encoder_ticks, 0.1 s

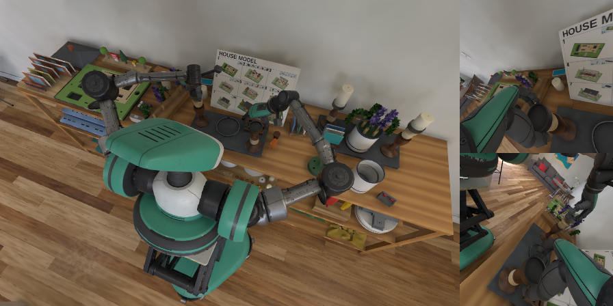R joints 117 56 -93 103 128 -73 -53, 472 -130 973, 0 0 -100, -12 99 0, 61, tips 16 6 125, 24 83 125, 7 83 125, -11 43 56, -22 42 51. L joints 141 41 -110 111 83 -99 108, 521 174 1022, 1 -1 -100, -69 -73 0, 63, tips 15 -8 125, 24 -86 126, 6 -86 125, -10 -41 65, -21 -39 59. Torso joints 171. Base. Camera -127 -265 1815, 45 20 -87, 37 -93 -2
3380,2689,985,3217,3508,1219,1448,61,16,6,125,24,83,125,7,83,125,-11,43,56,-22,42,51,3648,2518,801,3306,2993,922,3281,63,15,-8,125,24,-86,126,6,-86,125,-10,-41,65,-21,-39,59,171,0,0,2048

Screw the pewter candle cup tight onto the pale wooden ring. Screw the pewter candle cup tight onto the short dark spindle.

3374,2680,989,3204,3520,1202,1413,62,16,6,125,24,86,125,6,86,126,-11,41,59,-21,40,53,3649,2501,796,3291,3007,903,3310,63,15,-7,125,24,-86,126,6,-86,125,-10,-40,66,-21,-39,59,172,0,0,2048
